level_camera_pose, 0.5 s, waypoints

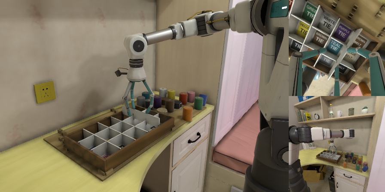R -34 382 876, 0 100 0, 64 0 77, 78, tips 0 -45 199, 39 22 199, -40 23 200. Base. Camera 494, 0 34 94, 100 0 0
R491595469500600500564500577078t500500500i500500500m500500500 B500500500

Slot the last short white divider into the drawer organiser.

R491606469500600500564500577078t500499500i501500500
